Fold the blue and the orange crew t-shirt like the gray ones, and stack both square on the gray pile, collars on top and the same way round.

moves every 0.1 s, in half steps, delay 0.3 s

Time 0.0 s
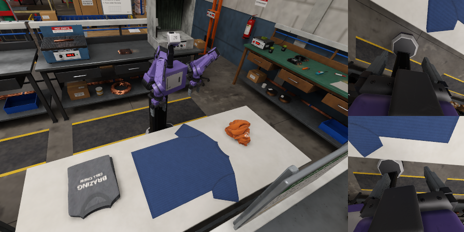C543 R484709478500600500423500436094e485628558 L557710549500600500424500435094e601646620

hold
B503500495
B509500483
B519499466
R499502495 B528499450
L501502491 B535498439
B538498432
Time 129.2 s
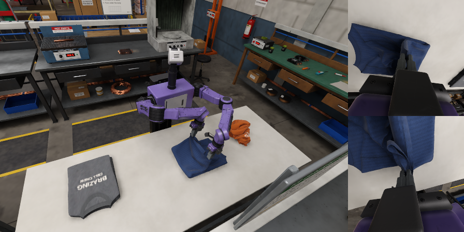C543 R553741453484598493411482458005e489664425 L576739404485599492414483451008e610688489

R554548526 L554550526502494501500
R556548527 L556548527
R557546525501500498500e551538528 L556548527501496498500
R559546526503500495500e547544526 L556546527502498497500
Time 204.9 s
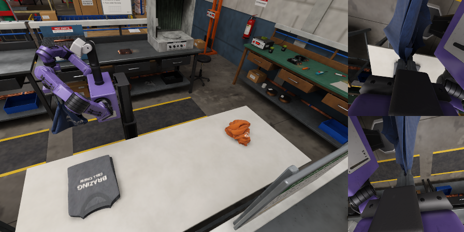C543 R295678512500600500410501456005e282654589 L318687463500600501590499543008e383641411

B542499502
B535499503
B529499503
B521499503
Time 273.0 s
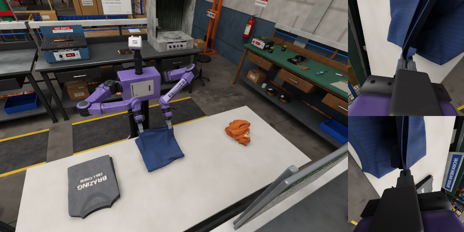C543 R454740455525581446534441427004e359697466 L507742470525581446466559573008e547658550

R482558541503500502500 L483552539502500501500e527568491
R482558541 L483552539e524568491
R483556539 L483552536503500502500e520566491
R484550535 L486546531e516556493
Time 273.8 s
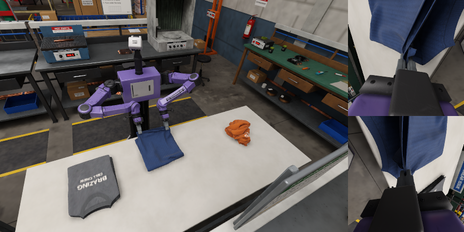C543 R449757467524582448535443425004e357704467 L502758482524582449465557575008e555676547

hold
hold
hold
hold
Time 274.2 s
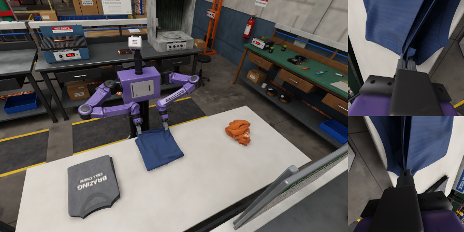C543 R448760470523583449535444425004e357706467 L501761484523583449465556575008e555680547

R500510500498500499500 L500510504497500498500e504520500
R500522500497500498500 L498520508493500496500e507540497
R499532502495500497500 L495530511491500495500e508554495
R500536500495500497500 L495534511490500494500e508560495
R499538502495500497500 L494536513489500495500e505558496
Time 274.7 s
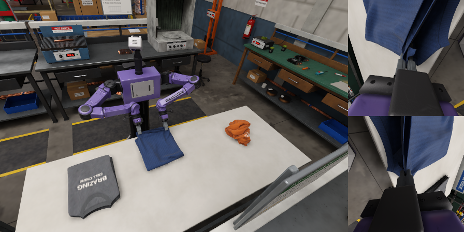C543 R447761470523583449535444425004e357706467 L501761484524582448465557574008e555680547

R500536500495500497500 L494534513489500495500e502554497
R499526502 L495526509e503540499
hold
hold
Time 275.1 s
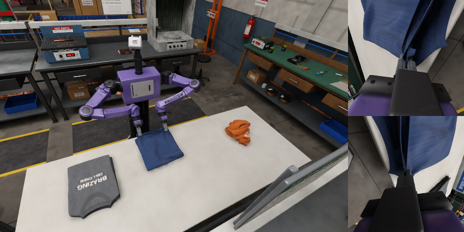C543 R447767469525581447534441427004e357709468 L500766486526579444467562571008e556689546

R500502500
hold
hold
hold
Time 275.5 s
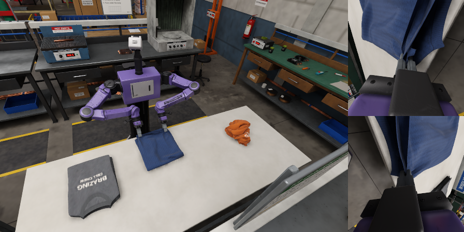C543 R447769470525580446533440427004e357711468 L499769486527577442468564570008e557694546

hold
R500502500
hold
hold
hold
R501500498
R501500498500500500510 L500500500498500499506
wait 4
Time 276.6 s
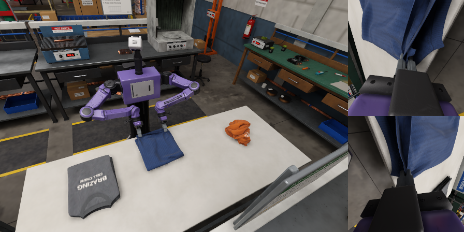C543 R448770469525580446534440427010e357711468 L499769486527577442468564570014e557694546

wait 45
R499500502500500500508 L500500500500500500508
hold
hold
R500500500
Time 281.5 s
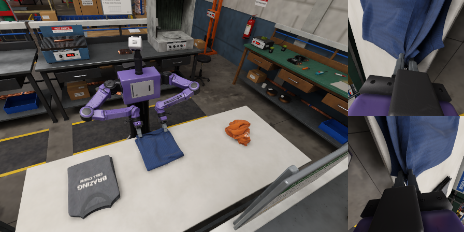C543 R448770469525580446534440427014e357711468 L499769486527576441468565569014e557694546

R500500500500500500508 L500500500500500500508
hold
hold
hold
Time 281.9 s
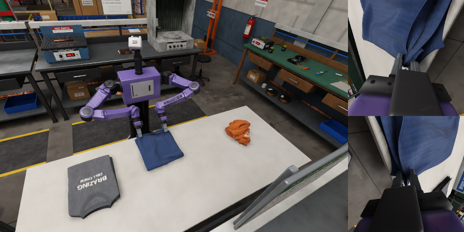C543 R447770470525580446534440427022e357711468 L499769486527576441468565569022e557694546

R499498502 L499498502502500501500
R496492507506500501500 L497492510505500503500
R492482514511500505500 L492482516510502503500e510502515
R489468519523500509500 L490470524515502507500e516508524
R489456522528500512500e495472497 L488460528521500508500e517510529
R492450516531500514500e500460493 L492452521528500512500e517510527
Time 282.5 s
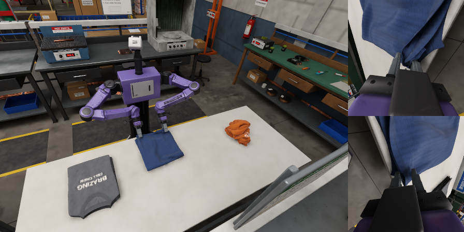C543 R447769470525580446534440427030e357711468 L499769487527577442468564570030e557694546

R499446506531500514500e505462491 L495448509531500514500e513500522
R507444488529500513500 L500446493535500516500
R515444476528500512500 L501446482535500516500
R519450469524498510500 L503450476531500514500
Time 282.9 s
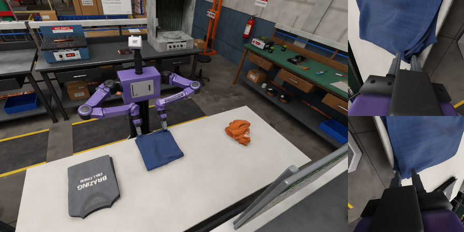C543 R446764473521588457536452420030e356706468 L498764490524583450465556576030e559695550

R520460470520498510500 L502458473525500513500
R514474478513500506500
L502486489
L500494496
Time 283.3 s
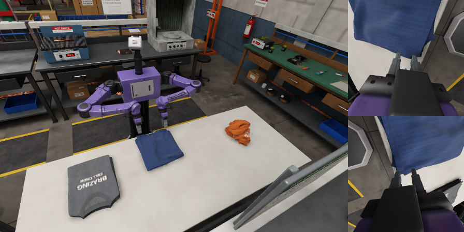C543 R447756470514594470539467414030e358700466 L498756489517592465462538584030e560693551

hold
hold
hold
R510502487503500502500 L503502488503500502500
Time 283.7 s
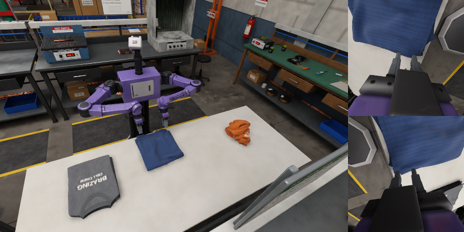C543 R449753467512596475540473413030e360698465 L498752486513595472460531586030e559691550

R521504473507500504500 L507504474510500503500
R535508454513500506500e540510489 L509510454515500507500
R545516438516500508500e551512486 L513516440520500510500
R548524433518500509500e555518487 L514524434522500511500
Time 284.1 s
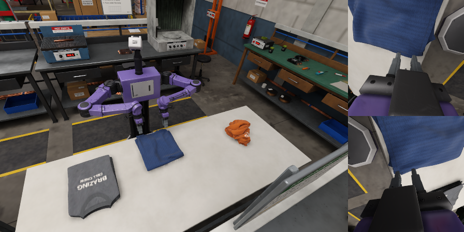C543 R449753467511596476540473412030e360698465 L498752486513595472460530587030e559691550

R547530435520498510500e561520488 L515532437523500512500
R541536441520500510500 L515536441523500512500
R536542449520500510500 L512542449523500512500
R528552458518500509500 L511552455522500511500
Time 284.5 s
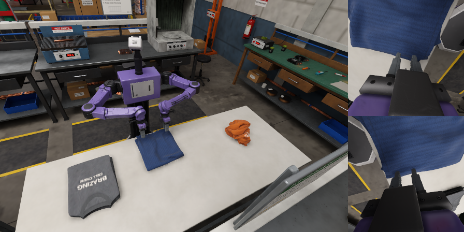C543 R456755458507599484541483411030e367699463 L500755477508598483459519589030e556693545

R524560465515500507500 L510560461516500508500
R516560474511500505500 L508560472513500506500
R510554483508500502500e524532503 L505554480
R506540490 L503542490506500501500
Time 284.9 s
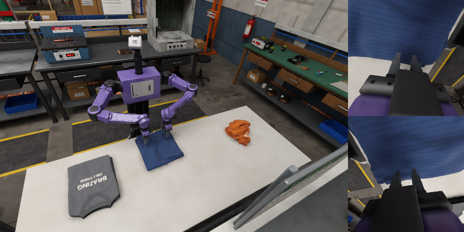C543 R461762450502600495542495409030e376702462 L502762469502600495458505591030e552695539

R502530497 L503530495
R501524498 L501524498
R502522501 L500520500
R500520500 L500518500
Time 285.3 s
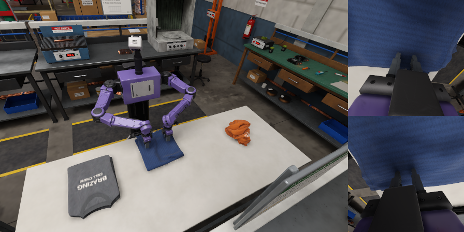C543 R463770447500600500542500409030e381707462 L503770466500600500458500591030e548700535

R500518500 L500518500
R500514500 L500514500
hold
hold
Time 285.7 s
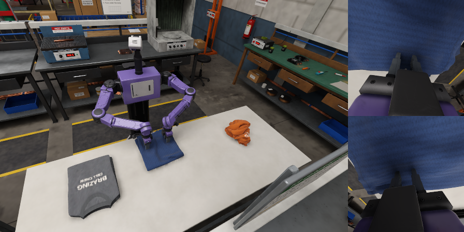C543 R463773447500600500542500409030e381708463 L503773466500600501458500591030e547701535

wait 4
R497508505 L500508504
R495508511 L495508511
R490508520 L492506521
R487508529 L487506529
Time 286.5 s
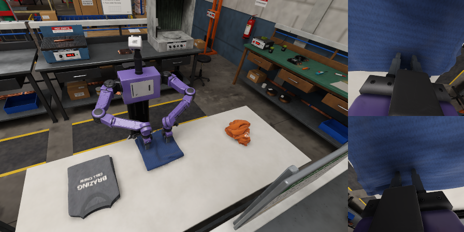C543 R463773447500600499542499409030e381709463 L503774466500600500458500591030e547702535

R484508535 L485506536
R483508536e480506502 L483506536
R483508536e482510503 L484506537
R483508536 L484506537
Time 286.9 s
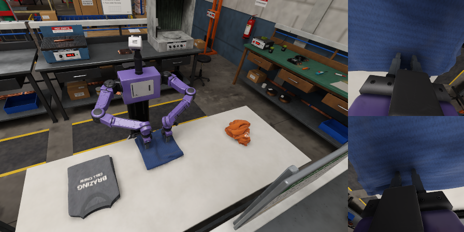C543 R462773450501600499542499409030e379708463 L502774468501600500458500591030e549702536

R482506538 L484506537
R482506538 L484506537
R482506538 L484506537
R483506536 L484506537
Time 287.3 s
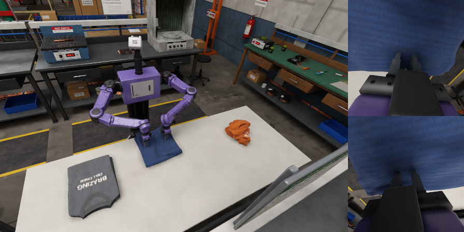C543 R460773454501600499542499409030e377709463 L500774473500600500458500591030e550702538

R483506532 L485506533
R486506527 L488506528
hold
L495506511
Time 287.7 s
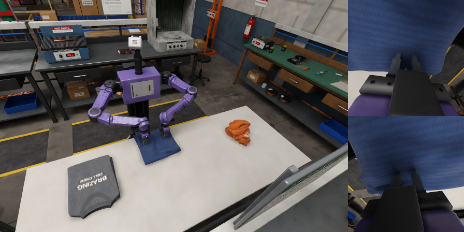C543 R458773459501600499542499409030e374708463 L497773478501600500458500591030e552702540

hold
hold
hold
hold
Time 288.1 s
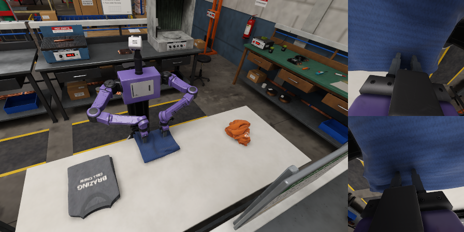C543 R456773463501600499542499409030e373708463 L496773481500600500458500591030e552702541

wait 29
R499496502 L501496503
R499482502 L501482503500500500500
R497462501e494486499 L502462504
R495446501498500499510 L502444504496500500511
R489434503487500494500 L503432507487500494500
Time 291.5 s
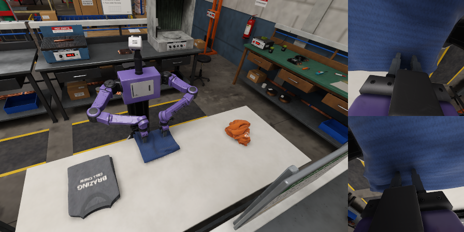C543 R456773463500600499542499409030e373708463 L496773481500600500458500591030e552702541

R484430504478500489504 L503430511477500491511
R481438505474500489500 L501438514474500489500
R481450505476500490500 L501452514477500488500
L501470510
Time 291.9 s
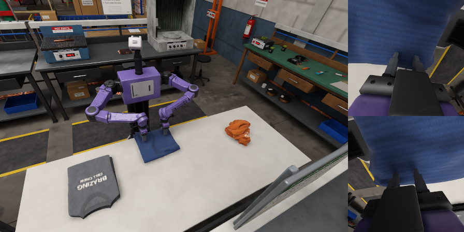C543 R455765463502600497542496409045e371705463 L496765482502600497458504591045e554699542

R493484500 L501484505
L502494501497500498500
hold
hold
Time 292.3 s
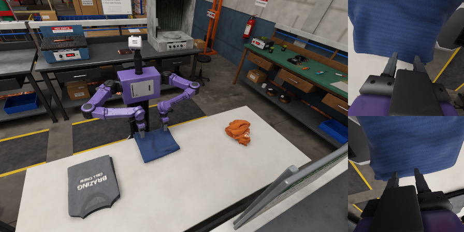C543 R452758464507599485541483411045e365700464 L496758484507599485459516590045e556694545

hold
hold
hold
hold
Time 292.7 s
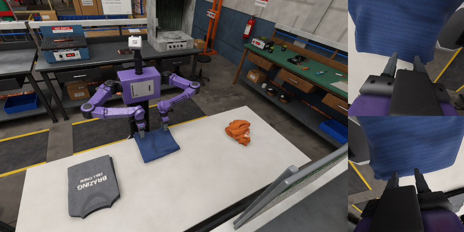C543 R452757463507599484542483411045e365700464 L497757484508598484459517589045e557694546

B499500500
B492500500
L499500502 B478500500
B462500500
B450500500
B443500500
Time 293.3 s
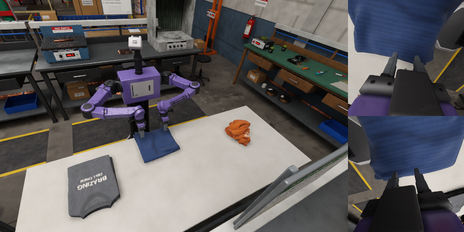C543 R452758465507599485542483411045e364700465 L496758485507599485459517590045e556694547

R500498504498500499500 B441500500
B444500500
B452500500
B465500500
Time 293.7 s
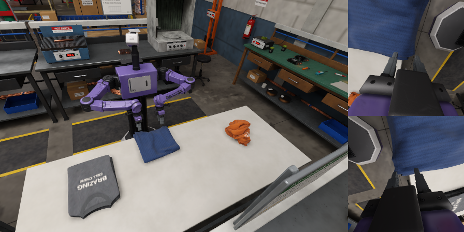C543 R442757485507598484542483411045e357700482 L487757505508598484459518589045e548694564

B480500500
hold
hold
hold
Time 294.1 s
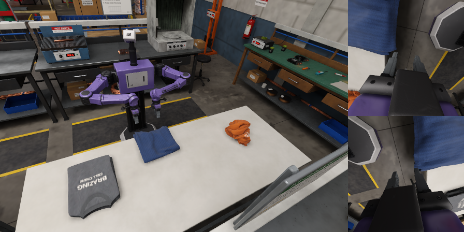C543 R435757502507598483541482411045e348700500 L479757522508598484459518589045e540694582

hold
hold
hold
hold
